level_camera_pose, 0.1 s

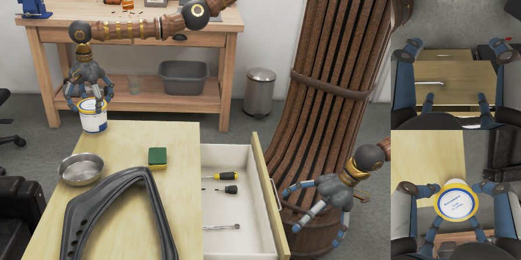R -389 672 1193, 0 100 -1, -60 0 80, 110, tips 0 -63 179, 64 0 178, -1 67 179, -66 0 178. L 411 864 800, -42 91 0, 64 30 -71, 195, tips 0 110 179, 110 0 179, 0 -110 179, -110 0 179. Camera 996, 2 55 83, 100 -3 0
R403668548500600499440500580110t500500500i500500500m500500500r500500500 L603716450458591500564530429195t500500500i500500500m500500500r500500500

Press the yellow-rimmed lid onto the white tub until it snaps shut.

R403671548500600500440501580095t500517497i478499496m500475496r525500496
